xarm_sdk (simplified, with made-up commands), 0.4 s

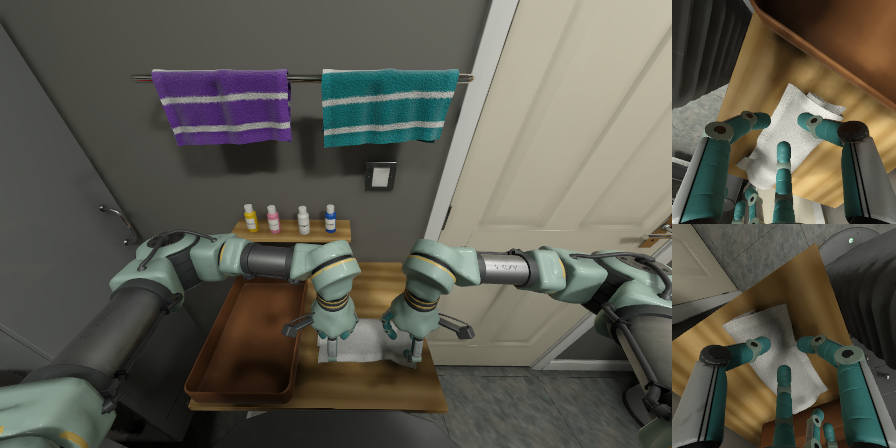R 377 -157 92, 0 1 -100, -49 87 0, 36, tips 0 -26 147, 22 13 146, -22 13 147. L 378 6 91, 0 0 -100, 52 86 0, 36, tips 0 26 146, 22 -13 146, -23 -13 147. Base. Head 0 35. Camera 115 -1 598, 82 0 -58, 0 -100 0
right.set_servo_cartesian([377.0, -156.6, 91.7, 179.8, 0.3, -150.8])
right.set_gripper_position(214)
right.move_thumb(0.0, -26.1, 146.5)
right.move_index(22.4, 12.8, 146.4)
right.move_middle(-22.2, 13.1, 146.6)
left.set_servo_cartesian([378.3, 5.5, 90.9, 179.9, 0.0, 148.8])
left.set_gripper_position(218)
left.move_thumb(0.0, 26.3, 146.4)
left.move_index(22.4, -13.1, 146.4)
left.move_middle(-22.8, -13.4, 146.8)
base.move(0.0, 0.0, 0.0)
head.move(0.0, 34.9)

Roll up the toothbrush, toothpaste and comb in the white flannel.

right.set_servo_cartesian([379.6, -175.7, 106.6, 180.2, 1.1, -150.8])
right.set_gripper_position(213)
right.move_thumb(0.0, -26.2, 146.5)
right.move_index(22.4, 13.0, 146.4)
right.move_middle(-22.3, 13.3, 146.5)
left.set_servo_cartesian([381.7, 3.0, 93.8, 179.9, 0.0, 144.7])
left.set_gripper_position(484)
left.move_thumb(0.0, 52.1, 146.4)
left.move_index(44.6, -25.8, 146.4)
left.move_middle(-44.8, -26.0, 146.9)
head.move(-0.1, 34.9)
